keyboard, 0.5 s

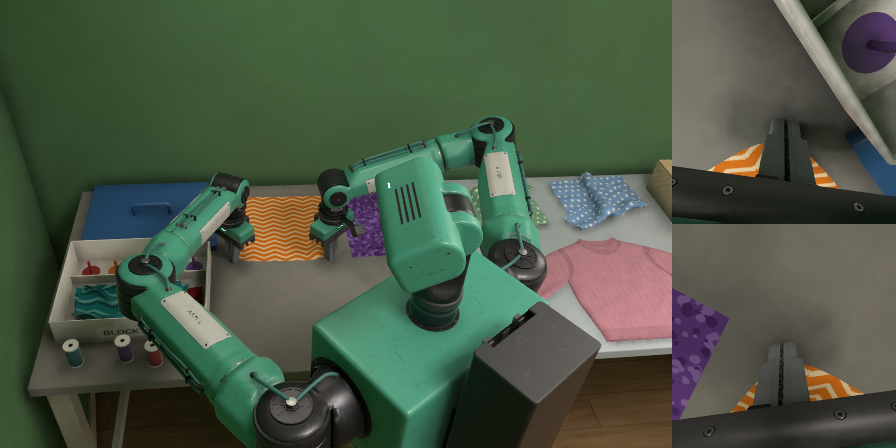R 41 1124 1178, 0 100 0, -65 0 -76, 1. L -196 1124 1156, -1 100 0, -77 -1 64, 1. Base. Camera 1136, 3 66 75, 100 -5 0

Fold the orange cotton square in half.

R> r4 s2 q1 z2 L> d2 r4 s3
